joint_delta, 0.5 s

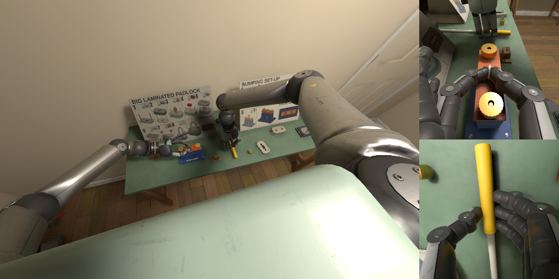R joints 77 31 -114 84 -74 -6 58, 468 -259 873, -18 -18 -97, 5 98 -19, 13, tips 0 -16 145, 23 13 146, 0 14 146, -23 14 146. L joints 41 37 -70 81 -41 31 112, 484 -7 952, -7 -94 -34, -100 9 -4, 0, tips 0 8 144, 23 -79 145, 0 -5 146, -23 -78 145. Torso joints 889. Base. Head -16 58. Camera 121 -19 1600, 50 -15 -85, -28 -96 0

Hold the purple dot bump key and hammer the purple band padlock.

R498500499500501499500507t500496499i500504500m500504500r500505500 L501501500500499501500500t500477487i500499499m500530480 B500500500 E501500
